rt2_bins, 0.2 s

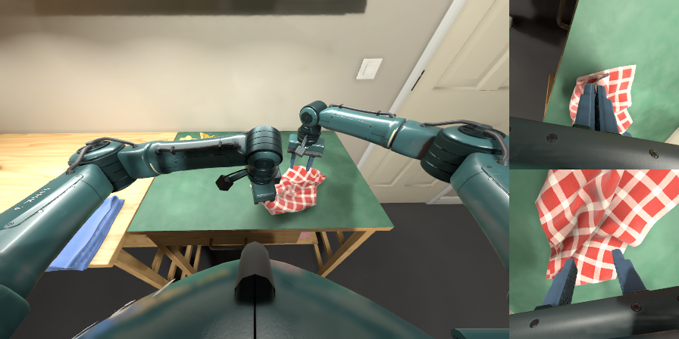R 569 -167 888, 1 0 -100, 24 97 0, 47. L 405 -10 942, 26 3 -96, 95 17 26, 3. Base. Head 0 45. Camera 111 0 1330, 71 0 -71, 0 -100 0

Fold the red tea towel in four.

0 126 151 129 127 129 154 153 125 129 128 128 128 128 255 128 128 128 128 128
